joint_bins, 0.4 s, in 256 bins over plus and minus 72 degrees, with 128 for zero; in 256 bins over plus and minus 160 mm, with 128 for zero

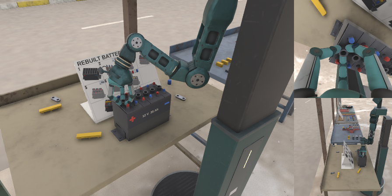R joints -55 2 124 23 -92 151, 236 298 171, 0 -1 -100, 4 -100 1, 15, tips 0 -14 151, 14 8 151, -15 9 152. Torso joints 825. Base. Camera -393 582 664, 69 -44 -57, -54 -84 1

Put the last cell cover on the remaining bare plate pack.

128 128 127 128 129 128 29 129 105 142 162 143 158 93 146 161 128 128 128 128
